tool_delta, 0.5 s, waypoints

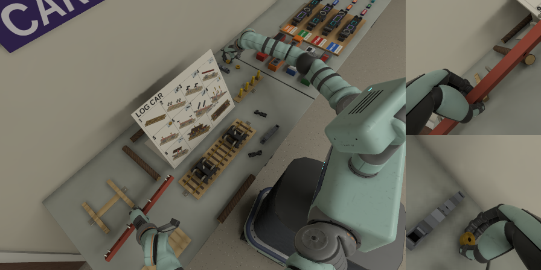R 104 847 947, 0 100 0, -76 0 66, 17, tips 12 24 104, 20 54 105, 5 54 105. L -247 796 134, -17 95 26, 76 29 -58, 0, tips 15 -35 102, 19 -48 104, 5 -43 103. Base. Camera 1711, -4 87 49, 100 4 0

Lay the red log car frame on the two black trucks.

R500500500500500500485t501512497i499493498m500494498 L485508532504500501500t501493498i499506498m500501500 B500500500
